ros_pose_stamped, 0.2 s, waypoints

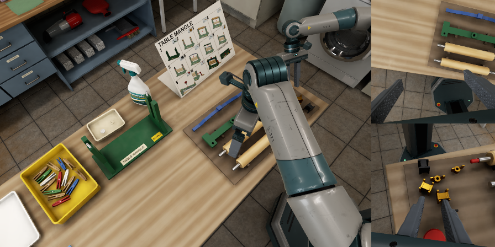R 549 -341 75, -42 37 -83, 66 75 0, 36. L 640 166 361, 0 0 -100, 0 -100 0, 128. Base. Camera 610 511 994, 27 -41 -87, -87 -49 -4
right_pose: {position: {x: 0.5492, y: -0.3407, z: 0.0750}, orientation: {x: -0.337, y: -0.895, z: -0.105, w: 0.274}}
right_gripper: {position: 0.0360}
left_pose: {position: {x: 0.6399, y: 0.1665, z: 0.3614}, orientation: {x: -1.000, y: -0.001, z: 0.001, w: 0.001}}
left_gripper: {position: 0.1280}
base: {forward: 0.0000, left: 0.0000, turn_left: 0.000}

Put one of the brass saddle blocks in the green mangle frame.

right_pose: {position: {x: 0.5635, y: -0.3153, z: 0.0750}, orientation: {x: -0.230, y: -0.928, z: -0.071, w: 0.284}}
left_pose: {position: {x: 0.6400, y: 0.1660, z: 0.3614}, orientation: {x: -1.000, y: -0.001, z: 0.000, w: 0.000}}
